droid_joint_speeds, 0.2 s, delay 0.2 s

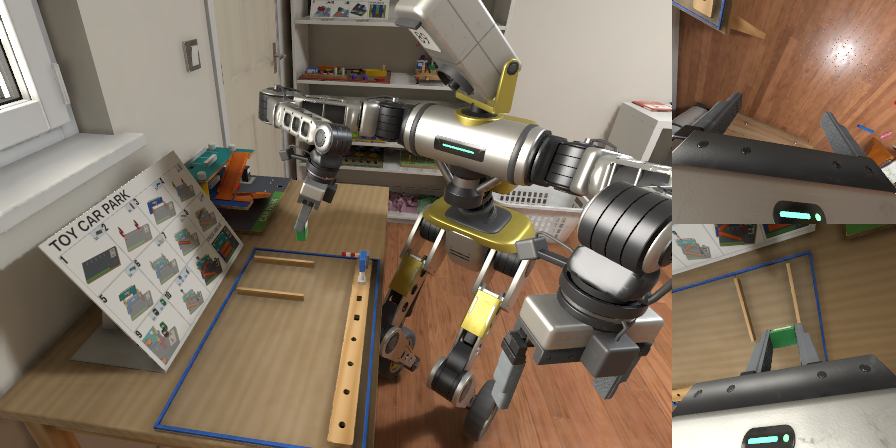R joints 99 51 -93 128 -98 102 131, 375 -221 153, 20 -27 -94, -82 -57 -2, 31. L joints 109 46 -97 65 100 -102 68, 531 348 240, 0 0 -100, -75 66 0, 110. Torso joints 283. Base. Camera 901 355 613, -64 -57 -51, -67 74 2

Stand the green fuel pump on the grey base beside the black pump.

[0.13, 1.00, 0.20, 0.02, 0.00, 0.09, -1.03, 1.00, 0.00, 0.00, 0.00, 0.01, 0.00, 0.00, 0.00, 0.00, 0.000, 0.000, 0.000, 0.00]
